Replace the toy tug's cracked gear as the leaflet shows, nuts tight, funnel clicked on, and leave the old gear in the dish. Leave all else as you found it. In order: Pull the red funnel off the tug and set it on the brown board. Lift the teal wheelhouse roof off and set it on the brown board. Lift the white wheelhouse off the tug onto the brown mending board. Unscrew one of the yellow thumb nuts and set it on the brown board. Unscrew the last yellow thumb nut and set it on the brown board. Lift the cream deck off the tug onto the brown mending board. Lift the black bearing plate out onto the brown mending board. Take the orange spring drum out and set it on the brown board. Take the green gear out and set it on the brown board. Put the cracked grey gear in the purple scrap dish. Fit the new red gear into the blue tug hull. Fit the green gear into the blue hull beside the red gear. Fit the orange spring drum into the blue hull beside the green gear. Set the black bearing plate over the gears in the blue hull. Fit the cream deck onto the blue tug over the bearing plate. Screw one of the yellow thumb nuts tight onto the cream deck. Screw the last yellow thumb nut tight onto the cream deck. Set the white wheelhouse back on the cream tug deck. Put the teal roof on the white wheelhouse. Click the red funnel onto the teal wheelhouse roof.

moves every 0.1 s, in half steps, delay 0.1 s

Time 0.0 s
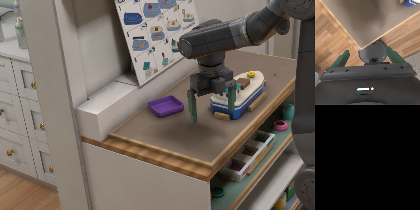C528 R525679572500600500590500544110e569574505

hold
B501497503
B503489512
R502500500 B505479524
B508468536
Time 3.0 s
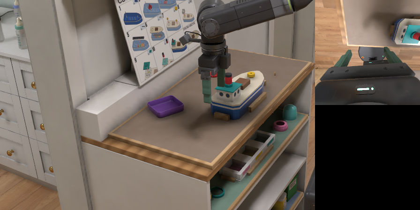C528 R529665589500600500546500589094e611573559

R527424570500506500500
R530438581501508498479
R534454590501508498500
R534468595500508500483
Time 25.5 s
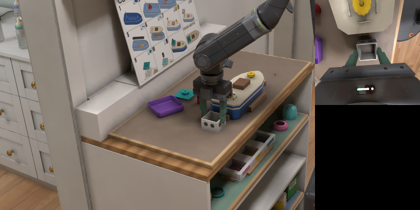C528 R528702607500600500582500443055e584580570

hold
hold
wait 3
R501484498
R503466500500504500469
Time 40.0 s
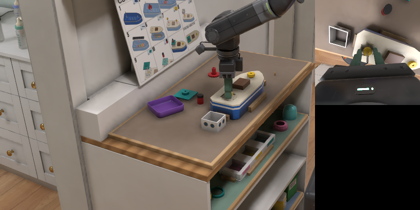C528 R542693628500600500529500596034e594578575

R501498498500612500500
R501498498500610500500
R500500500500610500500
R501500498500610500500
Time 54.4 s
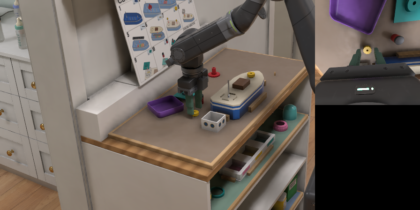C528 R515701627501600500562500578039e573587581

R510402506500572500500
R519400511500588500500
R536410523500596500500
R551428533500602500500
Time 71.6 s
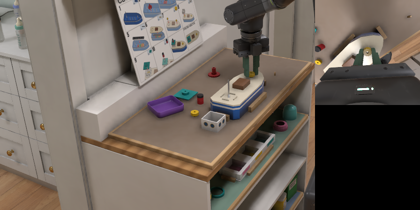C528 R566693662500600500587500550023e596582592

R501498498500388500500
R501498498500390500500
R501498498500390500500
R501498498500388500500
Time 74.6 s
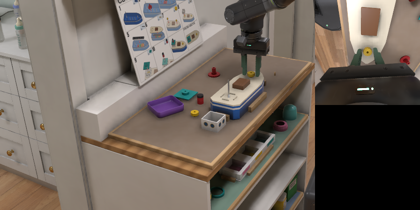C528 R566692662500600500421500562034e596581591

R501498498500620500500
R501500498500620500500
R501500498500620500500
R500498497500618500500
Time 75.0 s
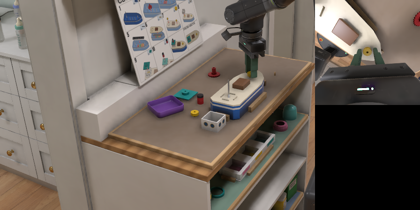C528 R566693662500600500498500600034e596581591

R500498497500618500500
R500498497500618500500
R501500498500620500500
R501498498500620500500
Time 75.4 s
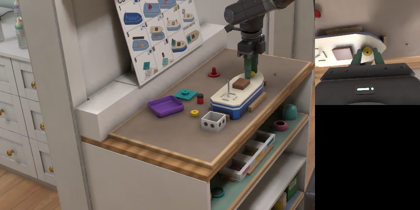C528 R566692662500600500575500566034e596581591

R501498498500620500500
R500498497500618500500
R500500497500618500500
R501500498500620500500
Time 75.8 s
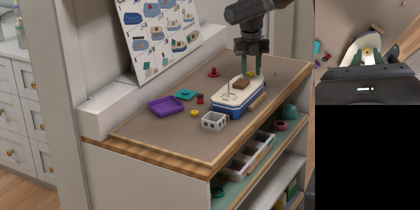C528 R566692661500600500600499495034e596581591

R501498498500620500500
R500498500502618501500
R498498499502618501500
R500498497500620500500
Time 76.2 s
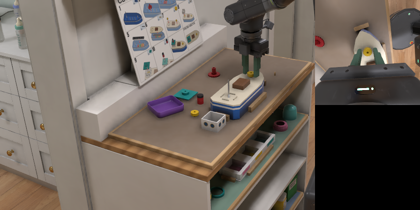C528 R566692662500600500551500414034e596581591

R501498498500620500500
R501500498500612500500
R501500498500600500500
R500498497500572500466
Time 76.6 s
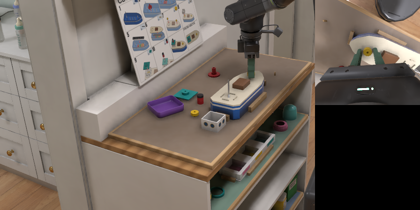C528 R566693662500600499471499404034e596582592

R500498497502534501500
hold
hold
R501498498500500500500
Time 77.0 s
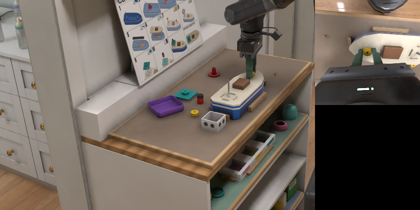C528 R566692662499600500457500410023e596581591

hold
R501498498500482500500
R501498498501448498500
R501498498501418498500
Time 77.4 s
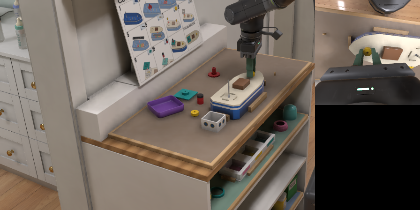C528 R566692662499600500466500406023e596581591

R501498498500400500500
R501498498500392500500
R501498498500388500500
R501498498500388500500
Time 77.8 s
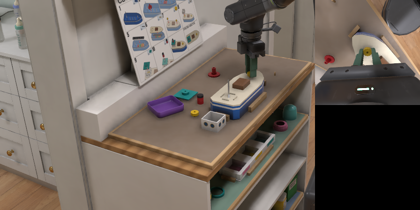C528 R566692662500600500548500412023e596581591

R501498498500388500500
R501498498500388500500
R501498498500386500500
R501498498500386500500
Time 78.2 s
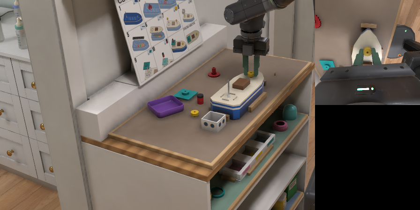C528 R566692662500600499597500477023e596581592

R501498498500388500500
R501498498500388500500
R501498498500388500500
R501498498500388500500
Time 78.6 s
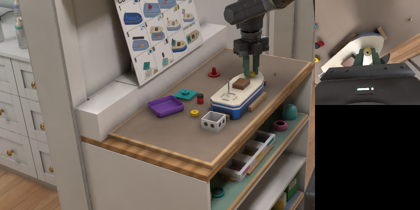C528 R566692662500600499583500556023e596582592

R501498498500388500500
R501498498502388501500
R501498498502388501500
R501498498500388500500
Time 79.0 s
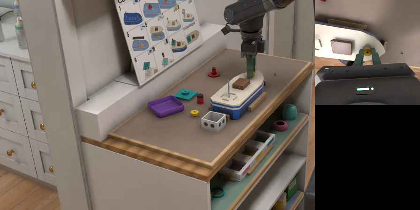C528 R566692662500600500515500599023e596581591

R501498498500386500500
R501498498500386500500
R501498498500388500500
R501498498500394500500
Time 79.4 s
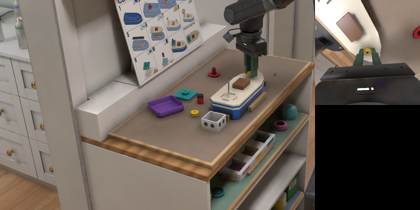C528 R566692662500600500437500578023e596581591

R501498498500406500500
R501496498500432500500
R501494498500468500500
R501492498
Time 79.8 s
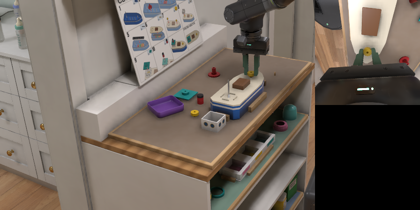C528 R566692662500600500407500538023e596581591

R501490498
R500492497502500501500
hold
hold
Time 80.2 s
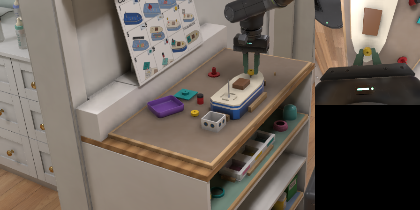C528 R566691662500600500407500538023e597581590

hold
R500488500500508500500
R505478504500518500500
R513480522500536500500
R523490544500556500500
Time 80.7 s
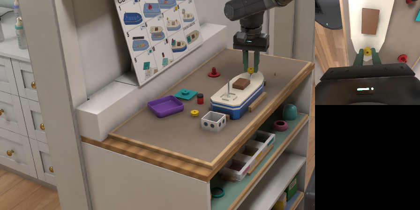C528 R566688663500600500411500546023e598581590

R531500566500580500500
R537506577500600500500
R537514577500610500500
R535526570500612500500
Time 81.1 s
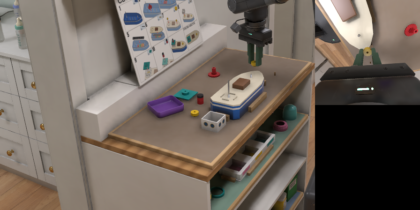C528 R573688677500600500456500590023e597585601

R528546556501612498500
R523564544501606498500
R513568525501588498500
R505560510500566500500
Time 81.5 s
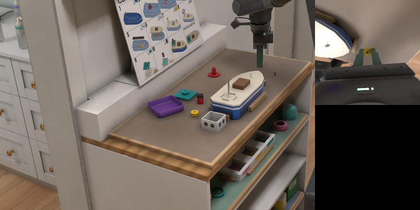C528 R578697688500600500525500597023e596591611

R503540500500540500500
R501520498502520501500
R501506498
hold
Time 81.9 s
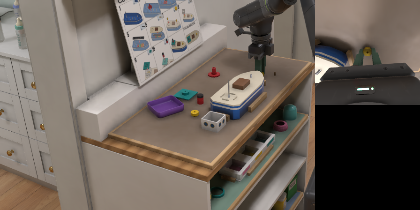C528 R579707690500600500557500582023e594594616

R501498498500500500500
hold
R500498497500500500516
hold
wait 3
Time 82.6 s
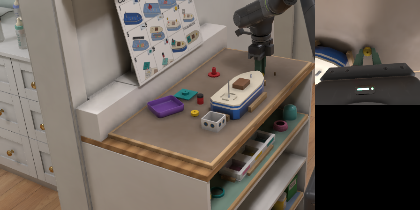C528 R579707690500600500557500582031e594594616

hold
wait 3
R501486498
R500468497500504500515
R498438493500520500500
